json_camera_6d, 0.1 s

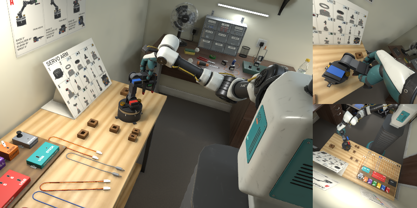R -50 -144 1149, -21 83 52, -49 -55 68, 33, tips 17 23 124, 24 71 125, 7 71 125, -10 43 56, -22 41 51. Base. Camera 758, 17 -82 -55
{"arm": {"position": [-0.050, -0.144, 1.149], "rotation": [-0.847, 0.110, -0.521, -0.487, -0.553, 0.676], "gripper": 0.033, "thumb": [0.017, 0.023, 0.124], "index": [0.024, 0.071, 0.125], "middle": [0.007, 0.071, 0.125], "ring": [-0.010, 0.043, 0.056], "little": [-0.022, 0.041, 0.051]}, "base": [0.000, 0.000, 0.000]}

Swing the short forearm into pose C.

{"arm": {"position": [-0.049, -0.144, 1.149], "rotation": [-0.849, 0.108, -0.518, -0.484, -0.553, 0.678], "gripper": 0.029, "thumb": [0.016, 0.023, 0.124], "index": [0.024, 0.071, 0.125], "middle": [0.007, 0.072, 0.125], "ring": [-0.010, 0.044, 0.056], "little": [-0.021, 0.041, 0.051]}, "base": [0.000, 0.000, 0.000]}
